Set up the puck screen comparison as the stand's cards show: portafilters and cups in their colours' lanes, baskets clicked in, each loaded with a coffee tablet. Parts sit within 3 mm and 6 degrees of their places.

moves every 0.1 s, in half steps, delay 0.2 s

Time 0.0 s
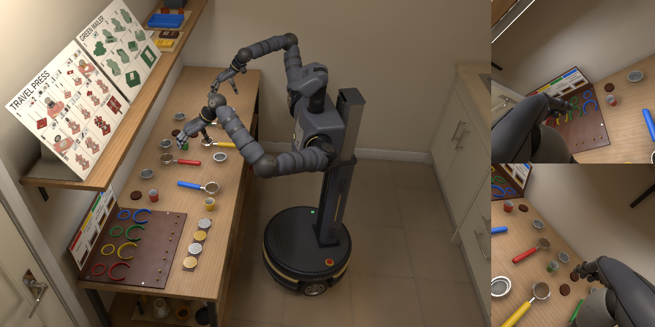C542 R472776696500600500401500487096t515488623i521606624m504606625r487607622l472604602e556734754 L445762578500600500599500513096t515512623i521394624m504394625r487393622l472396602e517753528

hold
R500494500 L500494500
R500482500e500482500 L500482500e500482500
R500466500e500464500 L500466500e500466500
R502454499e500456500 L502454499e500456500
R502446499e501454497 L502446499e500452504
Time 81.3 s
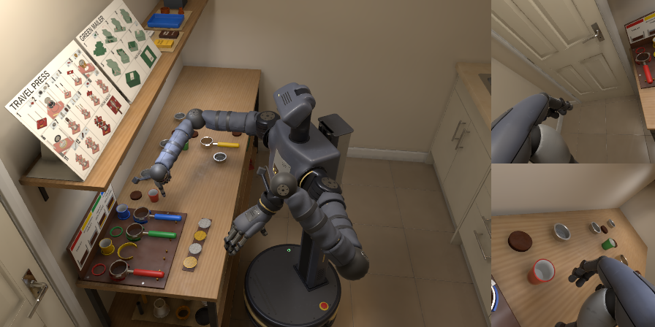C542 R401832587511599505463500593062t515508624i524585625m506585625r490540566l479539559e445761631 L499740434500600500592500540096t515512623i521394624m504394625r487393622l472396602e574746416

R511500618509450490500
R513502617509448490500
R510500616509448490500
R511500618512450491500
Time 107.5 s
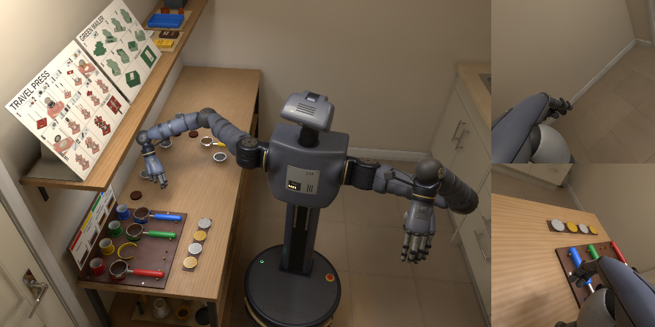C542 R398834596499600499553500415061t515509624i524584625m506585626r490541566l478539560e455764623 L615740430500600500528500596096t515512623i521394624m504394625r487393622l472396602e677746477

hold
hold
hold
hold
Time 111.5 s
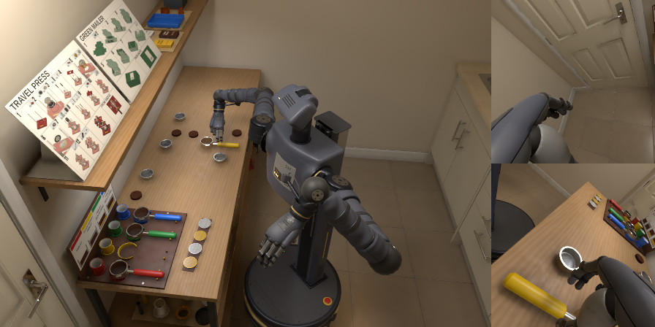C542 R463846692500600500488500401050t515514624i524579625m506578626r490541566l478539560e520771675 L521740425500600500584500555096t515512623i521394624m504394625r487393622l472396602e598746420

R500538500t500502500i500499500m500499500r500499500l500501500
R500526500t500506499i500496500m500496499r500500499l501500499
R500516500t500499500i500500501m500501500r500500501l501500500
R500508500m500501500
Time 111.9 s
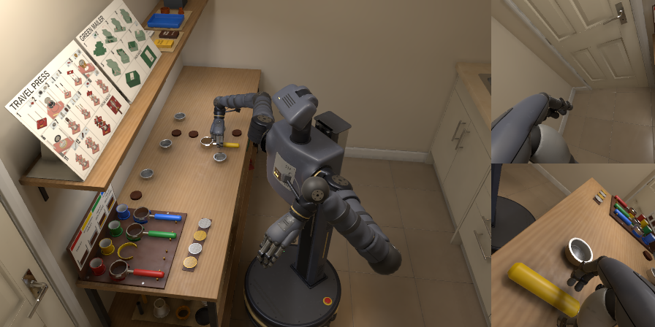C542 R463856692500600500488500401042t515519624i524576625m506576625r490540566l478539559e518776674 L521740425500600500584500555096t515512623i521394624m504394625r487393622l472396602e598746420

Ri500502500l500500501
hold
hold
hold
hold
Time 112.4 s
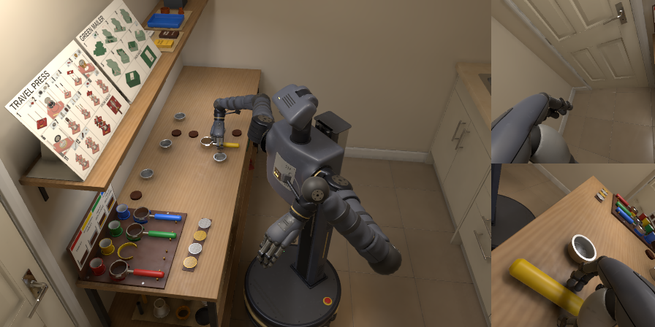C542 R463857692500600500488500401044t515518624i524577625m506576625r490540566l479539560e517776674 L521740425500600500584500555096t515512623i521394624m504394625r487393622l472396602e598746420

R502500499
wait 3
Rt500505500i500495500m500495500
hold
Ri500495500m500495500
Rt500503500i500495500m500495500
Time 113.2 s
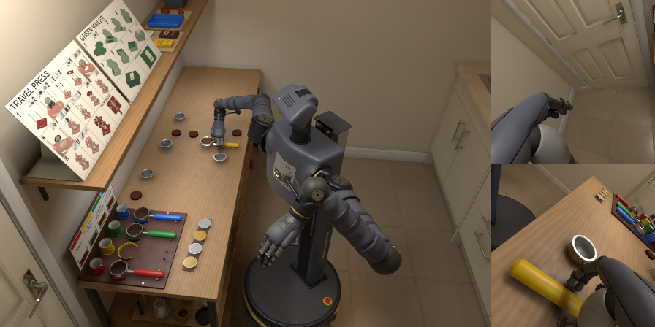C542 R463857692500600500488500401037t515521624i524573625m506573625r490540566l479539560e518776674 L521740425500600500584500555096t515512623i521394624m504394625r487393622l472396602e598746420

Rt500503500i500495500m500495500
Ri500495500m500495500
Rt499503500i500494500m500495500
Rt499503500i500495500m500495500
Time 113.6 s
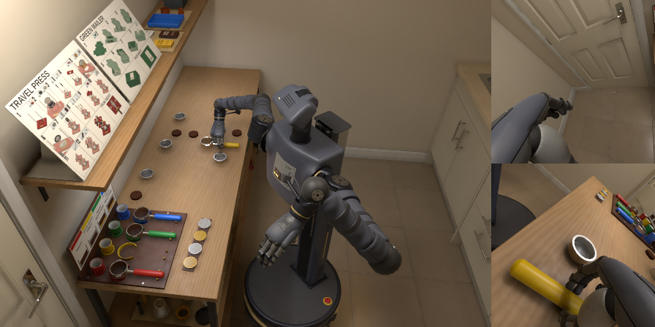C542 R463857692500600500488500401028t516524624i524567626m506567625r490540566l479539560e518776674 L521740425500600500584500555096t515512623i521394624m504394625r487393622l472396602e598746420

Rt500504500i500494500m500495500
Ri499498499m500498499r500500499
Rt501512497i499495498m500496498r500500497l500500498
Rt502520494i498492497m500493496l501500497
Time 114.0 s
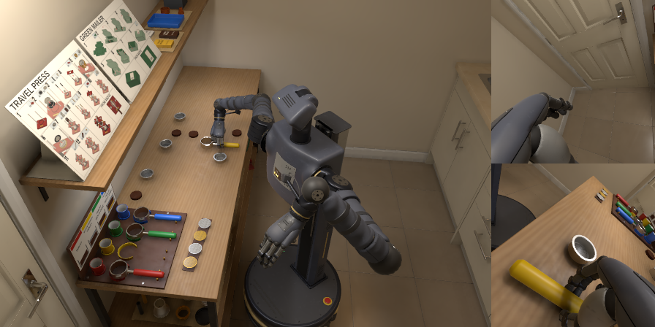C542 R463857692500600500488500401024t515525625i524563626m506563626r490540566l479539560e518776674 L521740425500600500584500555096t515512623i521394624m504394625r487393622l472396602e598746420

Rt502522493i499490497m500491496r500500497
Ri499488497m499490496r500500497l501501497
R502494499r500500497
R502484499r500500497l500500498
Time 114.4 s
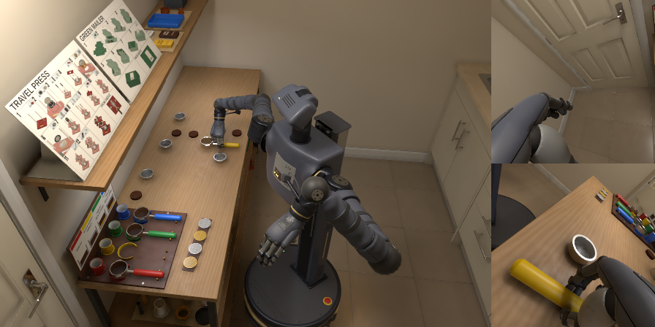C542 R463857692500600500488500401021t515527624i524563625m507563625r490540563l479539557e518776674 L521740425500600500584500555096t515512623i521394624m504394625r487393622l472396602e598746420

R499464498t502521494r500500497l500500498
R497442493
R491426471r500501497l500501498e523454509
R481424445
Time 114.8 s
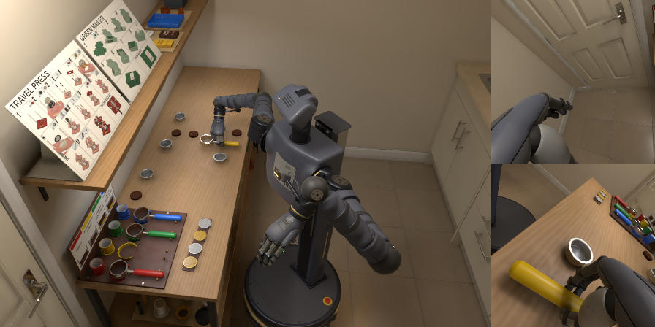C542 R463850692500600500488500401021t515527624i524563626m506563625r490540559l479540554e520772675 L521740425500600500584500555096t515512623i521394624m504394625r487393622l472396602e598746420

R470438422
R465458408r500501499l500501498
R462476401
R463488398
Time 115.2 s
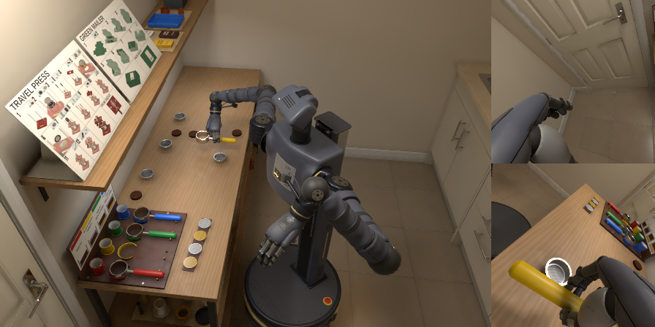C542 R457837677500600501488501401021t515527624i524563626m506563625r490541557l478541552e525764675 L521740425500600500584500555096t515512623i521394624m504394625r487393622l472396602e598746420

R463494397r499501499
R463496397
R463498397
R461498397
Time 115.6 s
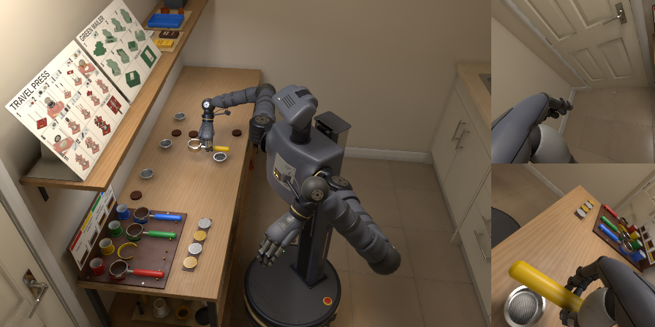C542 R449836654500600501488501401021t515527624i524563626m506563625r490542556l478542551e522763676 L521740425500600500584500555096t515512623i521394624m504394625r487393622l472396602e598746420

R461498397
R463496397
R463496398
R463498398
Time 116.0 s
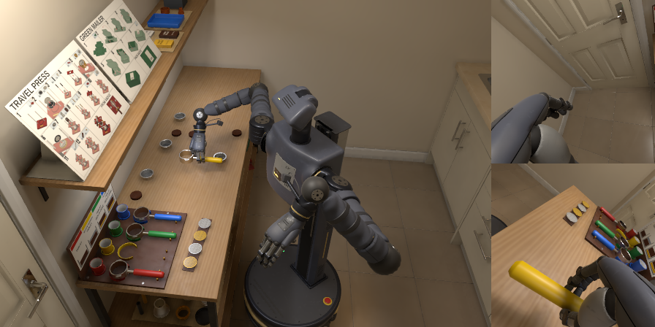C542 R440836632500600501488501401021t515527624i524563626m506563625r490542556l478542551e511762676 L521740425500600500584500555096t515512623i521394624m504394625r487393622l472396602e598746420

R463498397
R461496397
R461496399
R463496398
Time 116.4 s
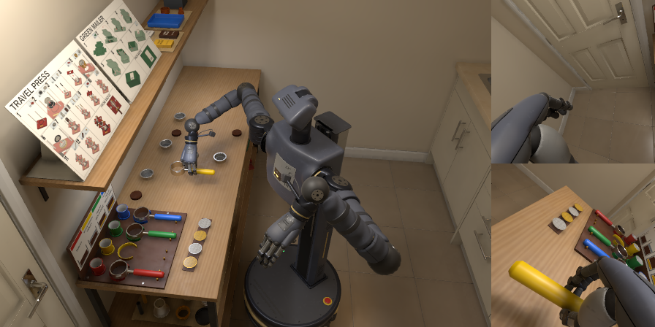C542 R432836610500600501488501401021t515527624i524563626m506563625r490542556l478542551e494761673 L521740425500600500584500555096t515512623i521394624m504394625r487393622l472396602e598746420

R463496397
R463496397
R463498397
R461498399
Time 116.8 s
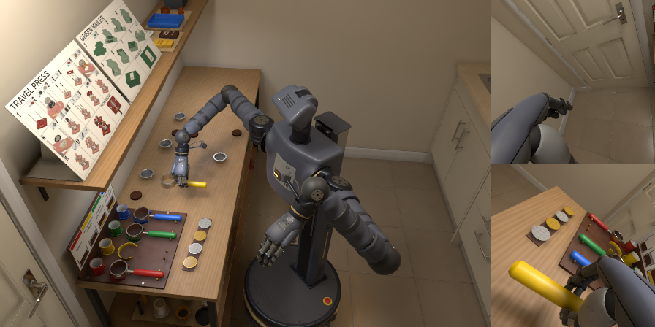C542 R423836587500600501488501401021t515527624i524563626m506563625r490542556l478542551e474760665 L521740425500600500584500555096t515512623i521394624m504394625r487393622l472396602e598746420

R461496399e415496434
R463496398e418492426
R463496397e425490422
R463496398e432494417
